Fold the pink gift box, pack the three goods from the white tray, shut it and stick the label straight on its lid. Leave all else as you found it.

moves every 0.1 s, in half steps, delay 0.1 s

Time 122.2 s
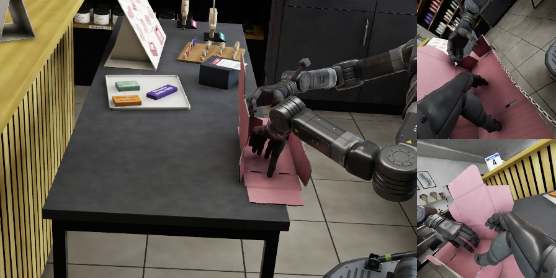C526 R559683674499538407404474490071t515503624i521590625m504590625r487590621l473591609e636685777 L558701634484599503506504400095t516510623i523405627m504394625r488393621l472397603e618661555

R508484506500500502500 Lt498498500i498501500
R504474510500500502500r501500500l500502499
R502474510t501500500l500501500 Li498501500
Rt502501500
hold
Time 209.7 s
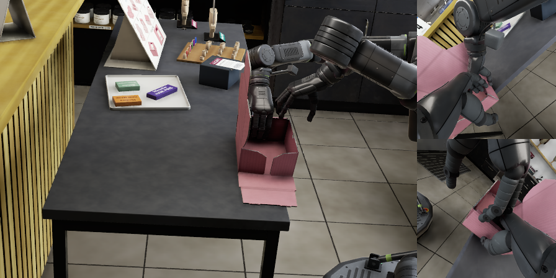C526 R557700678499600498510499400002t517543621i519561625m503560624r488560620l472559609e611654750 L580683677493600500599507487066t515494624i521412626m503414625r487412622l472412609e584606605

L500532498m501494503
hold
L502530498m502493504
L502530498
Lm502493504
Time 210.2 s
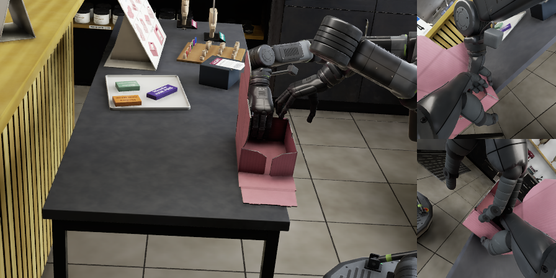C526 R558700678499600499509499400002t517543621i519561625m503560624r488560621l472559609e611655750 L580684677492600500599508487066t515494624i521412626m503414624r487412622l472411609e583606606

Lm502492504
hold
Lm501492505
L500522500t500503500i500497500m501488505r500497500l500496499
L500496500t500509500i500491500m501481504r500491500l500492497
L500466498m501478502r500491500l500492497
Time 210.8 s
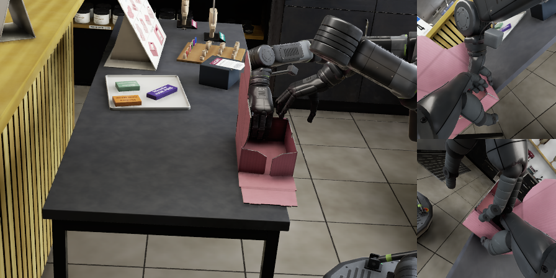C526 R557700678499600499509499400002t517543621i519561625m503560624r488560621l472559609e611655750 L580683677492600500599508487068t515495624i521411626m504413625r487411622l472409609e584606606

R500518502 L496438492m501481499
R502512502e500492500 L494418478502500494500m499502498e539478438
R506510502504496500500e498488500 L484420458506498496500m499508499e543498410
R508510502502492500500e498490498 L471432438510498498500m499510499l500499500e547522390
R512510500502488500500 L463454422514496500500e553548378
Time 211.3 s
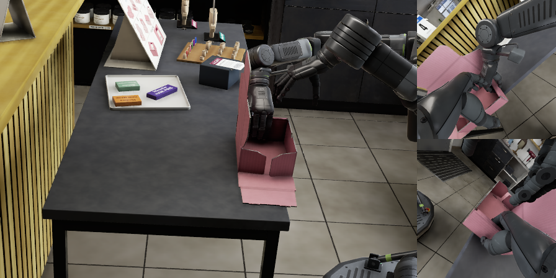C526 R558700678500600499512499401003t517543621i519561625m503560624r488560621l472559609e611653750 L578667671498600502599503488087t515503624i521404626m504399626r487403622l472403606e591602593

R516510500502486500500 L459474412516496500500e557574375
R516514500 L459498406514496500500
R510516502 L461510404514496500500
R508520502 L467524404514496500500
R506524502502500498500 L471532404514496500500
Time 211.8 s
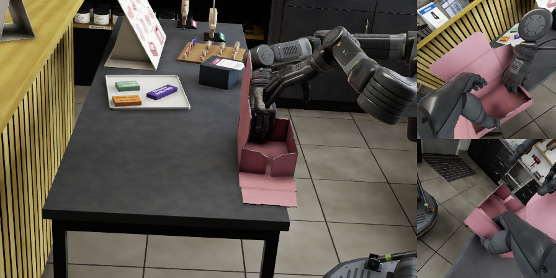C526 R559700678499600499518499402002t517544621i519562625m503560624r488559620l473558609e611652750 L567664648498599516600504491085t515503624i521404626m504403626r487403622l473404606e607620563

R506528502502502498500 L477540404514494500500
R506532502 L481546406514494500500
L485556410514494500500
L489564416514496500500e602600479
L489572422514496500500e598580489
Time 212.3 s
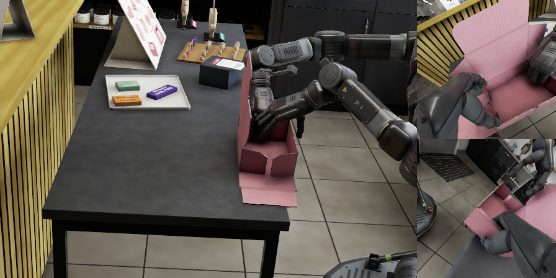C526 R559700678499600499517499401002t517544621i519562625m503560624r488559620l473558609e611652750 L563676625497596529600504496085t515503624i521404626m504403626r487403622l473404606e630650548

L489578428514496500500
L489584436514494500500
L490578450514494500500
L494552470
hold
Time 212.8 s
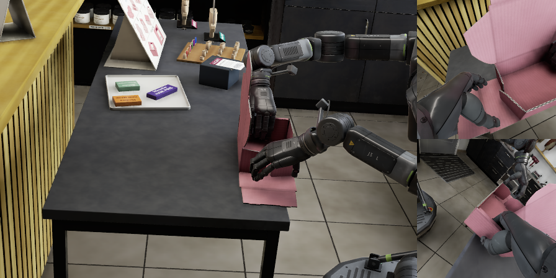C526 R559700678499600499517499401002t517544621i519562625m503560624r488559620l473558609e611653750 L560696609496591541600505501085t515503624i521404626m504403626r487403622l473404606e652666548

hold
hold
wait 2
L500496504
hold
hold
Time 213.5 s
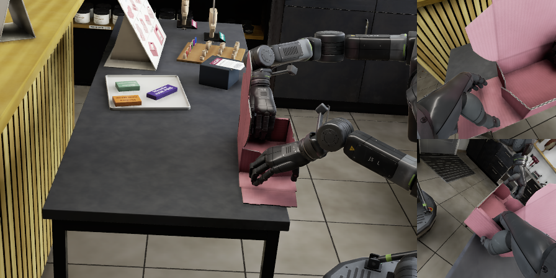C526 R559700678499600499517499401002t517544621i519562625m503560624r488559620l473558609e611653750 L560696608495591541600505501085t515503624i521404626m504403626r487403622l473404606e653667548

hold
R506526502 L488500492490502496500
R506520502 L478500482480502494500
R506516502 L470498476474502492500
R506512502 L470498474470502490500
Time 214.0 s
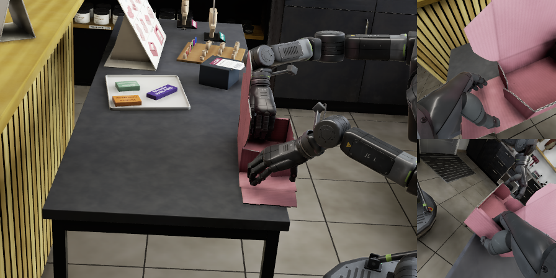C526 R559700678499600499517499401002t517544621i519562625m503560624r488559620l473558609e611653750 L558696606498594535600503500085t515503624i521404626m504403626r487403622l473404606e650665548

L470498474468502490500
L470498474468502490500
L472498474470502490500
L474502474470502492500
L486514484480500496500
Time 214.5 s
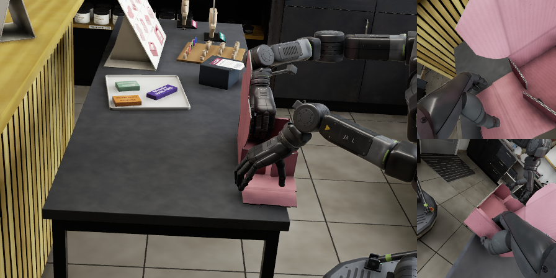C526 R559700678500600499517499401002t517544621i519562625m503560624r488559620l473558609e611652750 L551696598507599509600493498085t515503624i521404626m504403626r487403622l473404606e636654547

L498524494492500498500
L506526500
L508518500
L512510500
L516510500
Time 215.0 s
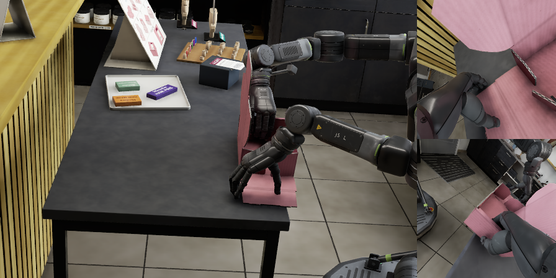C526 R559700678500600499517499401002t517544621i519562625m503560624r488559620l473558609e611652750 L549701596508600500600492498085t515503624i521404626m504403625r487403622l473404606e633651548

L518508500500498498500
L522508500500496496500m500504501
L526508500500494496500m499506501e514504498
L526508500500494496500m499508501
L526508500502494496500
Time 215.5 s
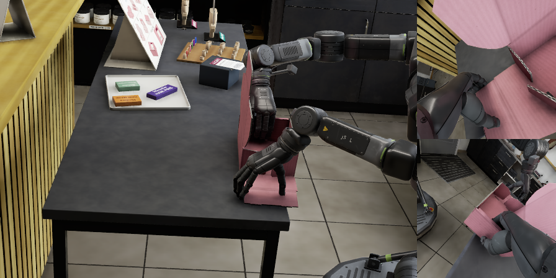C526 R559700678500600499517499401002t517544621i519562625m503560624r488559620l473558609e611652750 L552701596507600500600493500088t515503624i521403625m504398624r487403622l473404606e636653547

L522506500502494494500m500508501
L518506500m500509501
L514504500500496494500i500502500m500508502
L508490502m500507502
L506478504502498496500i500502500
